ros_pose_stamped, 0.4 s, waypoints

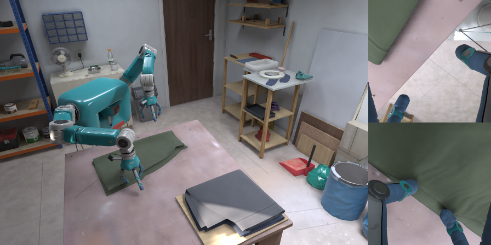R 571 -397 900, 0 0 -100, 48 88 0, 40, tips 0 -27 123, 95 0 110, 0 27 123, -95 0 110. L 421 11 1000, 0 0 -100, -68 -73 0, 78, tips 0 46 123, 95 0 109, 0 -45 124, -96 0 109. Base. Camera 1185 -1058 1659, -40 78 -48, 90 44 -4
right_pose: {position: {x: 0.5711, y: -0.3966, z: 0.8997}, orientation: {x: 0.248, y: 0.969, z: -0.001, w: 0.002}}
right_gripper: {position: 0.0400}
right_thumb: {thumb_x: 0.0000, thumb_y: -0.0267, thumb_z: 0.1230}
right_index: {index_x: 0.0947, index_y: 0.0000, index_z: 0.1100}
right_middle: {middle_x: 0.0000, middle_y: 0.0267, middle_z: 0.1229}
right_ring: {ring_x: -0.0950, ring_y: 0.0000, ring_z: 0.1097}
left_pose: {position: {x: 0.4209, y: 0.0107, z: 1.0004}, orientation: {x: 0.930, y: -0.367, z: 0.002, w: 0.000}}
left_gripper: {position: 0.0775}
left_thumb: {thumb_x: 0.0000, thumb_y: 0.0456, thumb_z: 0.1231}
left_index: {index_x: 0.0954, index_y: 0.0000, index_z: 0.1094}
left_middle: {middle_x: 0.0000, middle_y: -0.0453, middle_z: 0.1235}
left_ring: {ring_x: -0.0962, ring_y: 0.0000, ring_z: 0.1086}
base: {forward: 0.0000, left: 0.0000, turn_left: 0.000}

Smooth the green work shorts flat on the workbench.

right_pose: {position: {x: 0.5711, y: -0.3966, z: 0.8970}, orientation: {x: 0.248, y: 0.969, z: -0.001, w: 0.002}}
right_gripper: {position: 0.0404}
right_thumb: {thumb_x: 0.0000, thumb_y: -0.0268, thumb_z: 0.1228}
right_index: {index_x: 0.0965, index_y: 0.0000, index_z: 0.1082}
right_middle: {middle_x: 0.0000, middle_y: 0.0271, middle_z: 0.1230}
right_ring: {ring_x: -0.0965, ring_y: 0.0000, ring_z: 0.1082}
left_pose: {position: {x: 0.4210, y: 0.0106, z: 1.0003}, orientation: {x: 0.930, y: -0.367, z: 0.002, w: 0.000}}
left_gripper: {position: 0.0778}
left_thumb: {thumb_x: 0.0000, thumb_y: 0.0460, thumb_z: 0.1231}
left_index: {index_x: 0.0966, index_y: 0.0000, index_z: 0.1086}
left_middle: {middle_x: 0.0000, middle_y: -0.0457, middle_z: 0.1235}
left_ring: {ring_x: -0.0958, ring_y: 0.0000, ring_z: 0.1090}
